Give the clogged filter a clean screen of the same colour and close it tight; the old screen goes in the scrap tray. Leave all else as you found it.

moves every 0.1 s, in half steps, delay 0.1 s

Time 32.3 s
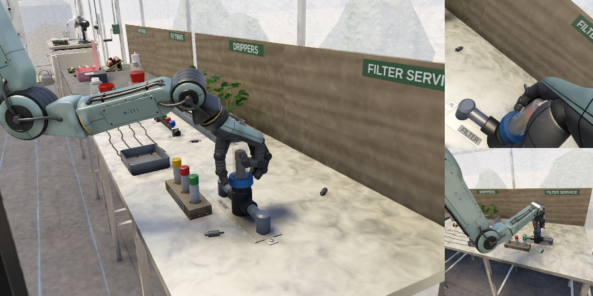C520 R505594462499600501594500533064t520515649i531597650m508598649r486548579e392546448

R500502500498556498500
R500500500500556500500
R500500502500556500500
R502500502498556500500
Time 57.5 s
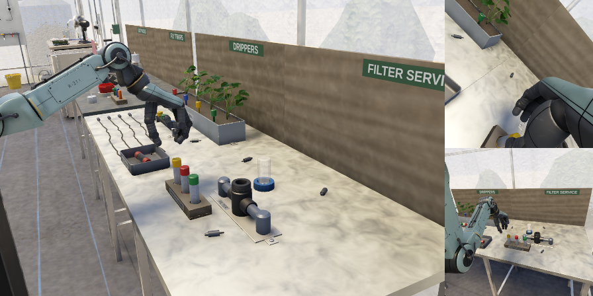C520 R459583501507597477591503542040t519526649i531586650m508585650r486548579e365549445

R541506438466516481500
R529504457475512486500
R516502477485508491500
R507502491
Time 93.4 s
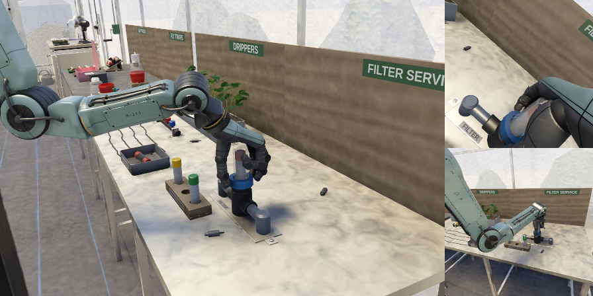C520 R505596462501600500578500562063t519515649i531597650m508597650r487549579e400544446

R500500500500428502500
R502500500500424502500
R502500500500420502500
R500500500500418502500
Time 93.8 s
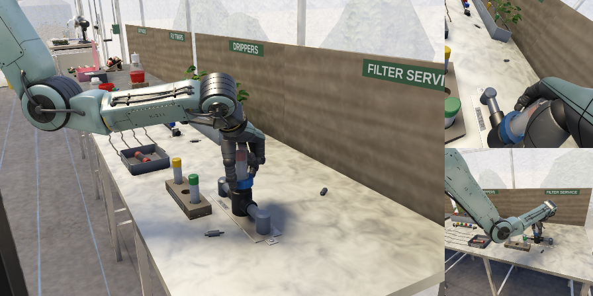C520 R505596462501600500525500597063t519515649i531597650m508597650r487549579e417537442

R500500500498418502500
R500500500498422502500
R500498500500426502500
R498498500500432502500
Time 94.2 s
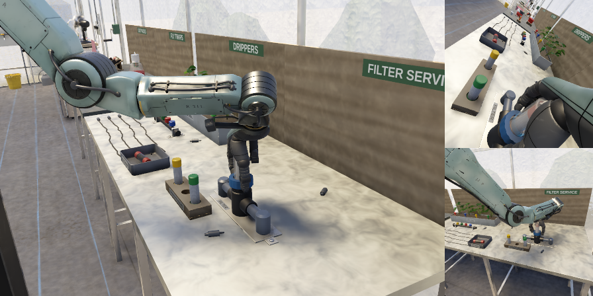C520 R505596462500600501466499594063t519515649i531597650m508597650r487549579e436523442

R500498500498436500500
R500498500498444500500
R498498500498456500500
R498498500498474500500
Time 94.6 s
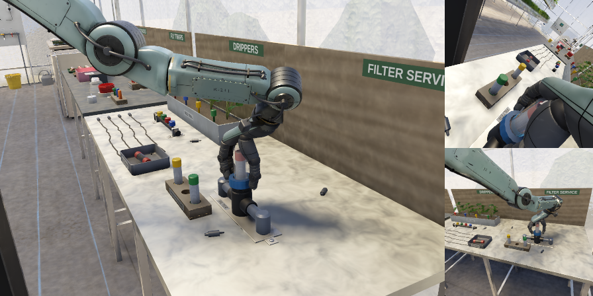C520 R505595462500600500433500574063t519515649i531597650m508597650r487549579e449510446

hold
hold
hold
Rt500502500i500498500m500498500
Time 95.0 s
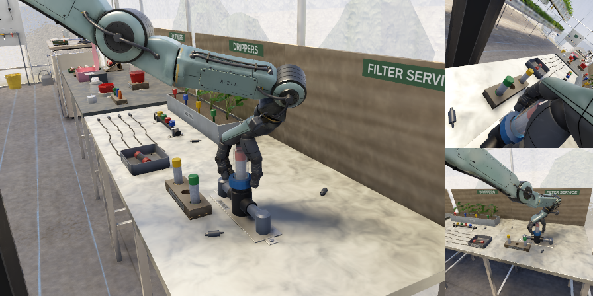C520 R505595462500600500427500569063t519515649i531597650m508597650r487549579e450509447

Rt500505500i500495500m500495500
Rt500505500m500495500
Rt500505500i500495500m500495500
R500500500t500504500i500495500m500495500
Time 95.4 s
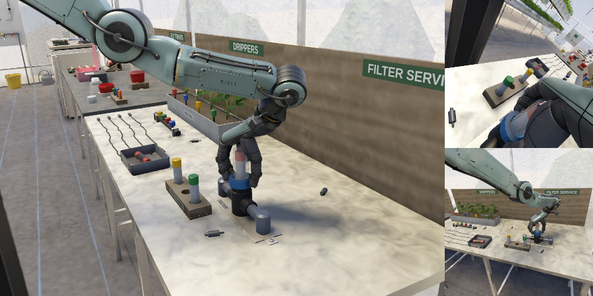C520 R505595462500600500427500569053t519519649i531591650m508591650r487549579e450509447

Rt500501500i499500500m500499499
Rt501515498i499494499m500493498r500500499
Rt502530494i499487498m500486496r500500496
R500500500502504500500t503539489i499481496m500481494
R500500500502518500500r500500497
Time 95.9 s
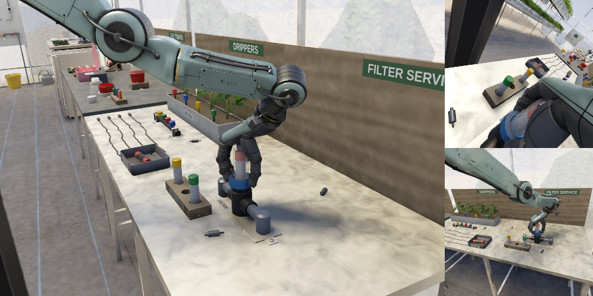C520 R505595462500600500428500570050t519522649i531591650m508591650r487549576e450509446

R500500500500536500500i498480496m499480494r500500497
R500500500500552500500t503534491i497481497m499481495r500500497
R500502500500562500500t503531492i497483497m499482495r500501497
R500502500500568500500t502526494i498486497m500485496r500501497
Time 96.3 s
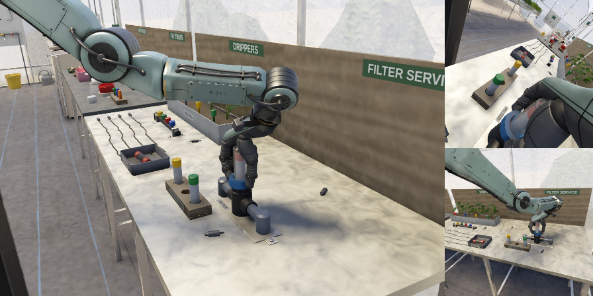C520 R505595462500600499458500591050t520522649i531591650m508591650r487549572e439521443

R500502500502574500500t502522496i499488498m500488497r500501497
R500502500502578498500t501517497i499490499m500490498r500501497
R500502500500580498500t501516498i498491499
R500502500500582500500m500491498r500501498
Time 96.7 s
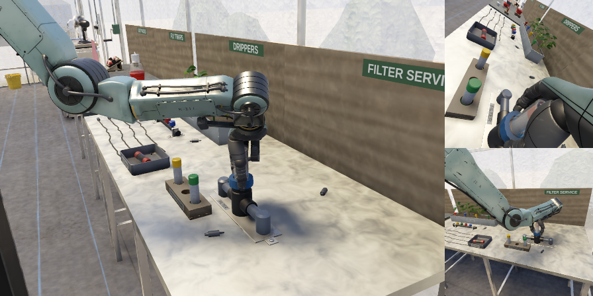C520 R505595462500600500515500599051t520521649i531590650m508591650r486551568e420535442

R502502498500582500500t501518497m500490497r500501499
R502502498500580498500t501519496
R500502498500576498500
R500502500500572498500t501522496i499489498m500489497
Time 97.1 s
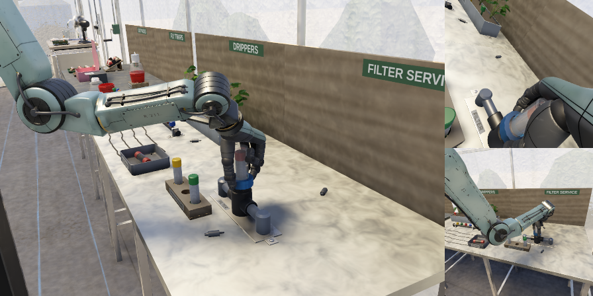C520 R505596462499600500569500572051t520521649i531591650m508591650r486552567e403543445

R500502500500566498500t501525495i499487497m500487496
R500502498500562498500t501526495
R500502498500560500500
R500502500500558500500t502527495i498487498m500486497
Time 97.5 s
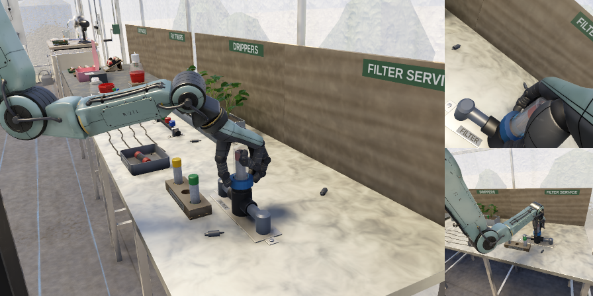C520 R505596462500600500595500531050t520521649i531590650m508590650r486552567e392546448

R500502500500556500500t502527494
R500502500498556500500
R500502500498556500500t501526494m499487496
R500502500500556500500t501525495
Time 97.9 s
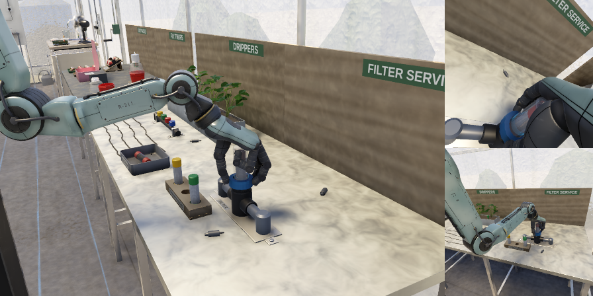C520 R505596462500600500599500488050t520521649i531590650m508590650r486552567e389547451

R500502498500558500500
R500502498500558500500t501523496i498488498m500488497
R500502500500560500500
R500502500498564500500m500489497
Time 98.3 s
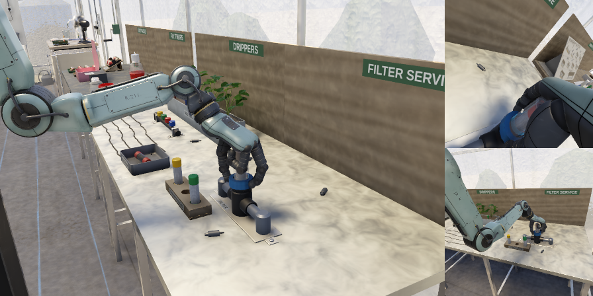C520 R505596462500600501581500441050t520521649i531590650m508590650r486552567e393546454

R500502498498568500500
R500502498500574502500t501524495
R500502500500578502500
R500502500500580500500
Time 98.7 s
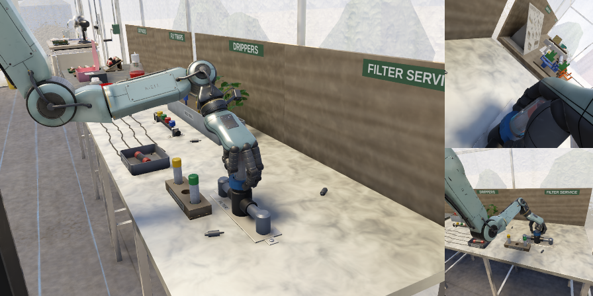C520 R505596462500600500536500407050t520521649i531590650m508590650r486552567e406541461

R500502498500582500500
R500502500500582502500
R502502500500582502500t501526495m500488497
R500502498500572502500
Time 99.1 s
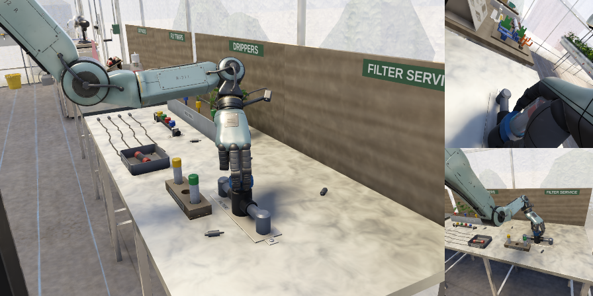C520 R505596462501600500481500402050t520521649i531590650m508590650r486552567e425530467

R500502498500556502500
R500502498500534502500
R500502498500514500500
hold
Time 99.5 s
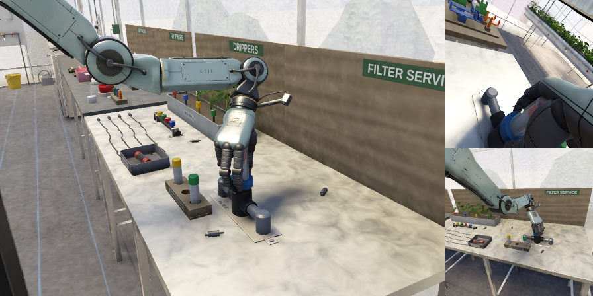C520 R505596462500600499454499411050t519521649i531590650m508590650r486552567e434523468

Rt502524495
R500500500500500500500
hold
hold
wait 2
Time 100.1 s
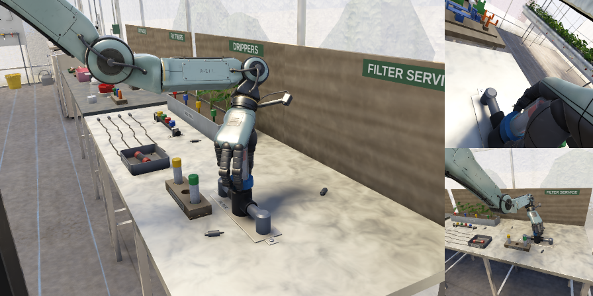C520 R505596462500600499454500411050t519521649i531590650m508590650r486552567e434523468

R500502500500502500500t501514498i499494499m500493498
R500502498502504500500t500501500i500499500m500499500
Rt500499500i500501500m500501500
R500502500500496500500
R500502500500484500500t501500500i500501500m500501500
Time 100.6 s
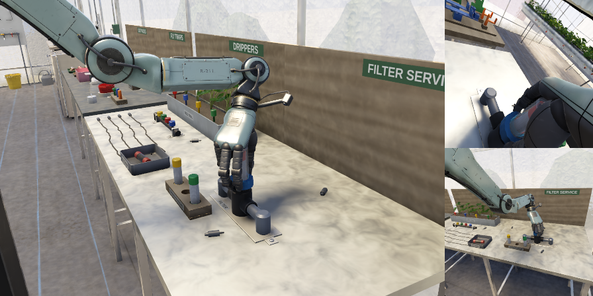C520 R505596462500600500452500412054t519518649i531591650m508591650r486552567e434523468

R500500500500468500500i500501500m500501500
R500500500500448500500t500496500i500505500m500505500
R500500500500434500500t499495500i500506500m500507500r500498505
R498500500500424498500t499497500i500504500m500505500r500499506
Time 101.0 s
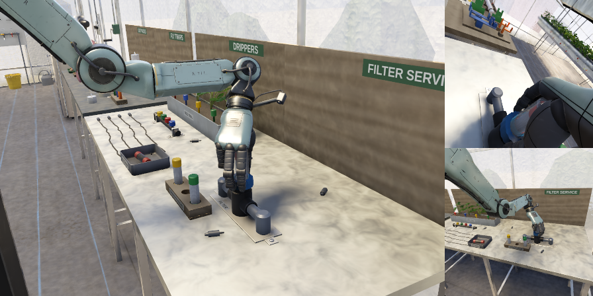C520 R505596462499600501488500401062t520515649i531596650m508597650r487551569e423531466

R498500500500418498500m500501500r500499506
R498502500498416498500t500501500r500499506
R500500500500418498500r500499506
R500500500500422498500r500499504
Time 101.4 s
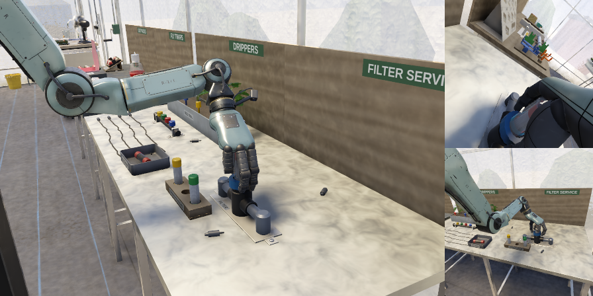C520 R505596462499600500549500413064t519515649i531597650m508598650r487549578e405542460

R500500500500426498500
R500500500502430498500
R500500500502434498500m501500500
R500502500502436498500
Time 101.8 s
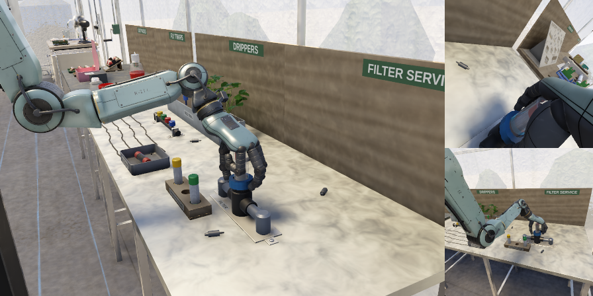C520 R505596462500600500587500451063t519515649i531597650m508598650r487549579e393546454

R502502500502440500500
R502500500502444500500
R500500498500444500500
R500500498500444498500
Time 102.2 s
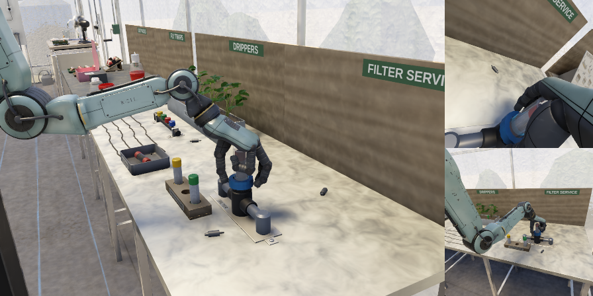C520 R505596462499600500599501488063t519515649i531597650m509598650r487549579e389547451

R500500500502446498500
R500500500502446500500
R502500500500442502500
R502500500500440502500
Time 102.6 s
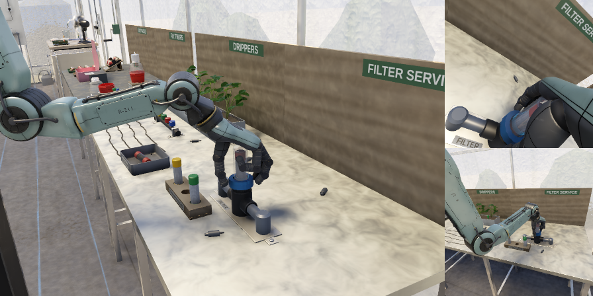C520 R505596462500600499593500536063t519515649i531597650m509598650r487549579e393546448

R502500498502440500500
R500500498502436500500
R500500500500432500500
R500500500500426502500
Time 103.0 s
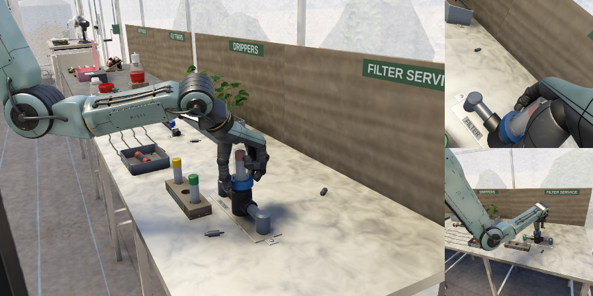C520 R505596462501600500570500572063t519515649i531597650m509598650r487549579e403543445

R500500500500422502500
R502500500500420502500
R500500498498418502500
R500498498500418500500
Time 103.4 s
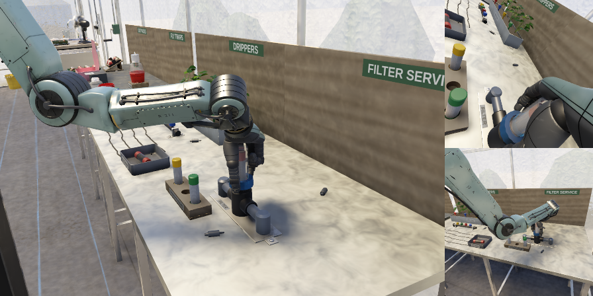C520 R505596462501600500517500599063t519515649i531597650m509598650r487549579e422534442

R500498500500422502500
R500500500498428502500
R498500502498434502500
R498498500498438502500
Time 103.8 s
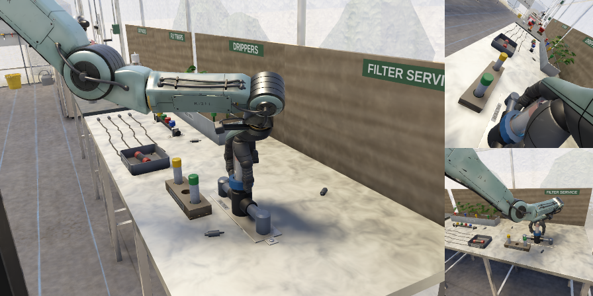C520 R505597462500600500455500589063t519515649i531597650m509598650r487549579e440520443

R500498500498444500500
R500498500500454500500
R500498500500472500500
R500498500
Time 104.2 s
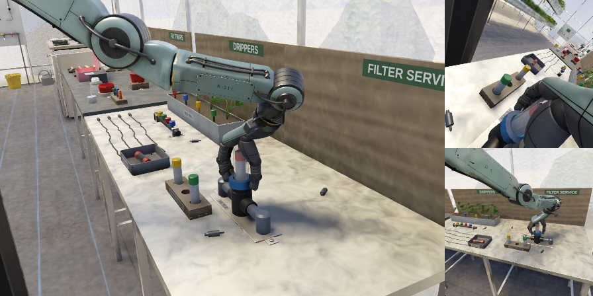C520 R505596462500600501428500570063t519515649i531597650m509598650r487549579e451508446

hold
hold
R500498500498500500500t500501500i500499500m500498500
R500496500t500505500i500495500m500495500
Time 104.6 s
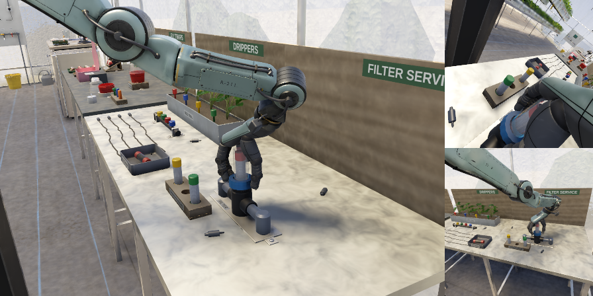C520 R505596462500600500427500569063t519515649i531597650m509598650r487549579e450508447

Rt500508500i500492500m500492500
Rt500511500i500490500m500490500
Rt500499500i500499500m500499500
R500500498500504500500t501513498i499494499m499494498r500500499
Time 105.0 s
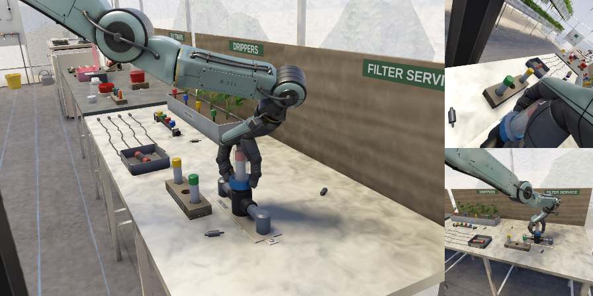C520 R505596462500600500427500569053t519519649i531591650m509592651r487549579e450509447

R500500498500520500500t502529493i498487497m499487495r500500496
R500500500500538500500t504540489i498481496m499481494
R500500500500550500500t504538489r500500496
R500500500500560500500t504539489i498479496m500479494r500500497
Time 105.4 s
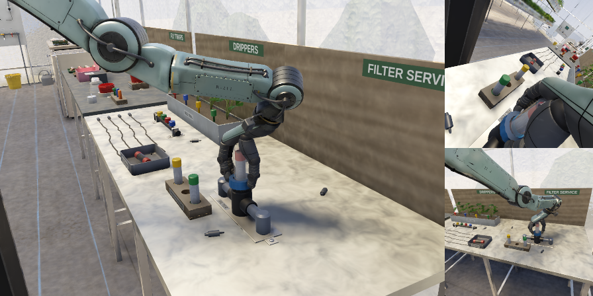C520 R505596462500600499443501582050t519522648i531590650m508591650r487549575e442518444

R500500500500566500500r500500497
R500500500502570498500i497479495r500501497
R500500500502576498500
R500500500500578500500r500501497
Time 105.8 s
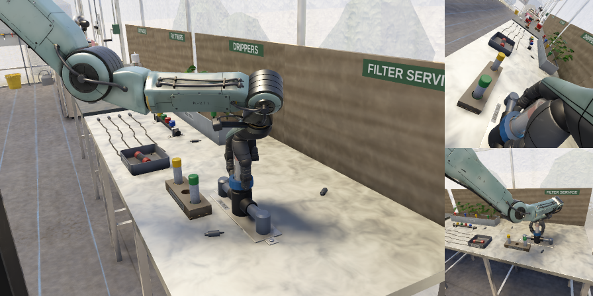C520 R505596462500600499491501600049t519522649i531590650m508591650r487549571e426532442

R500500500500580500500
R500500498500580498500r500501498
R500500498500578498500
R500500498500574498500r500502498
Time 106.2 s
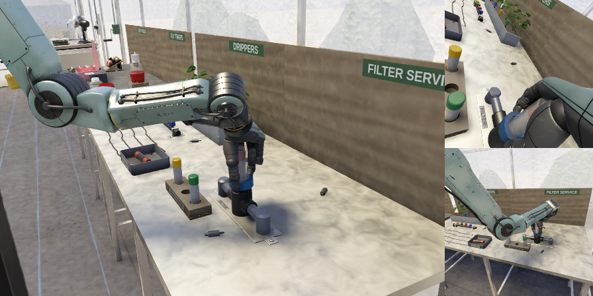C520 R505596462499600499550501587049t519522649i531590650m508591650r487550569e407541444

R500500498500570498500
R500500498500566498500
R500500498500564498500
R500500498500560500500
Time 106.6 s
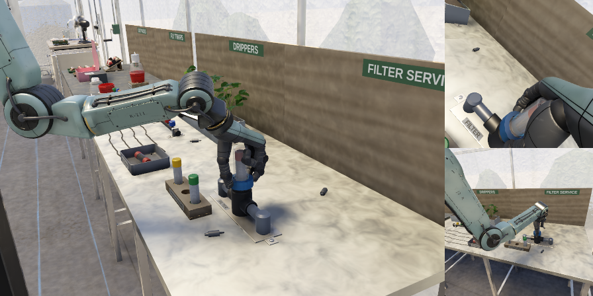C520 R505596462500600500590500544049t520522649i531590650m508591650r487552567e394546447

R500500500500558500500
R500500498498556498500
R500500498498556498500
R500500498500558500500
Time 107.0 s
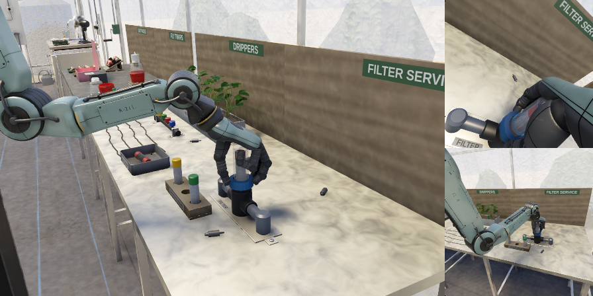C520 R505596462500600500600500502049t520521649i531590650m508590650r487552567e389547450

R500500498500558500500
R500500498500558500500
R500500498498558500500
R500500498498552500500
